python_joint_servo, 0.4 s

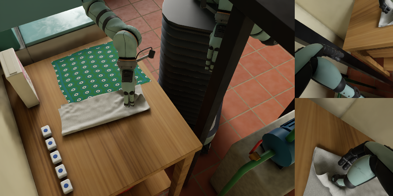R joints 19 44 -42 116 31 -71 71, 429 -173 25, 7 7 -99, 98 17 8, 22, tips 13 22 104, 18 57 106, 3 56 105. L joints 8 5 -53 143 87 153 154, 276 51 145, 0 0 -100, -100 0 0, 81, tips 13 10 103, 18 -89 104, 3 -89 105. Torso joints 258. Camera 904 21 783, -54 -16 -83, -28 96 0
right.servo_j([0.325, 0.776, -0.729, 2.029, 0.538, -1.235, 1.242])
right.gripper.move(0.022)
right.move_thumb(0.013, 0.022, 0.104)
right.move_index(0.018, 0.057, 0.106)
right.move_middle(0.003, 0.056, 0.105)
left.servo_j([0.143, 0.088, -0.919, 2.492, 1.527, 2.664, 2.689])
left.gripper.move(0.081)
left.move_thumb(0.013, 0.010, 0.103)
left.move_index(0.018, -0.089, 0.104)
left.move_middle(0.003, -0.089, 0.105)
torso.move(0.258)

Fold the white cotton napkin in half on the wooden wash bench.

right.servo_j([0.318, 0.768, -0.736, 2.004, 0.515, -1.203, 1.233])
right.move_thumb(0.013, 0.023, 0.105)
right.move_middle(0.004, 0.056, 0.105)
